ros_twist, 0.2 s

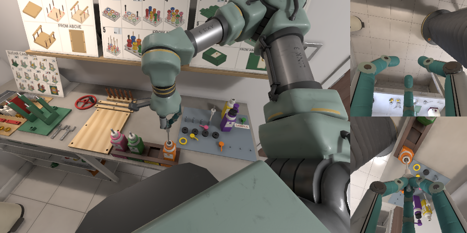R 359 -129 323, 5 -4 -100, 80 -60 6, 3, tips 0 -10 146, 8 4 146, -8 4 146. L 269 425 584, 0 0 -100, 5 -100 0, 40, tips 0 28 146, 24 -14 146, -24 -14 146. Head -25 50. Camera 94 -32 691, 58 -28 -77, -43 -90 0

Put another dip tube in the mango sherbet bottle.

right_twist: {linear: {x: -0.002, y: 0.000, z: -0.142}, angular: {x: 0.00, y: 0.00, z: 0.00}}
right_gripper: {position: 0.002}
right_thumb: {thumb_x: 0.000, thumb_y: 0.000, thumb_z: 0.000}
right_index: {index_x: 0.000, index_y: 0.000, index_z: 0.000}
right_middle: {middle_x: 0.000, middle_y: 0.000, middle_z: 0.000}
left_twist: {linear: {x: 0.000, y: 0.000, z: 0.000}, angular: {x: 0.00, y: 0.00, z: 0.00}}
left_gripper: {position: 0.040}
left_thumb: {thumb_x: 0.000, thumb_y: 0.000, thumb_z: 0.000}
left_index: {index_x: 0.000, index_y: 0.000, index_z: 0.000}
left_middle: {middle_x: 0.000, middle_y: 0.000, middle_z: 0.000}
head: {pan: 0.00, tilt: 0.00}
